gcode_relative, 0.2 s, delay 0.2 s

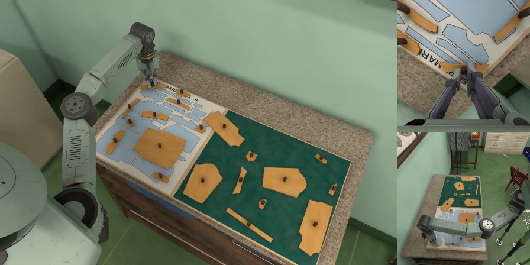R 827 304 44, 0 0 -100, -70 72 0, 11. Base. Camera 209 -412 1042, 44 33 -84, 59 -81 -2

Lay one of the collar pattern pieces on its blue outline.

G91 G1 X-4.4 Y-18.4 Z16.1 A0.0 B0.0 C-4.4 S0.0
